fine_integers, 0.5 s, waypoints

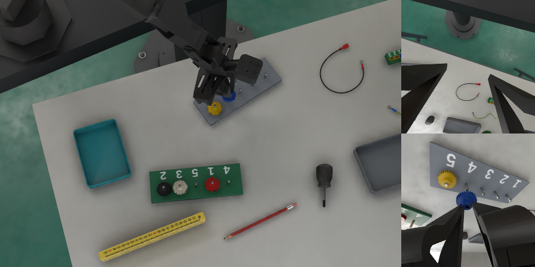R 444 -124 73, 28 26 -92, -68 74 0, 13. L 314 112 175, -5 1 -100, 5 100 1, 66. Camera 951 -413 1416, -31 13 -94, 42 91 -1
44378,-12362,7270,-10062,25766,2050,1298,31361,11225,17488,-759,-30918,-99,6600

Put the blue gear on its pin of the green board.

58849,-19284,7626,-6764,26746,1358,291,31359,11221,17466,-759,-30911,-110,6600
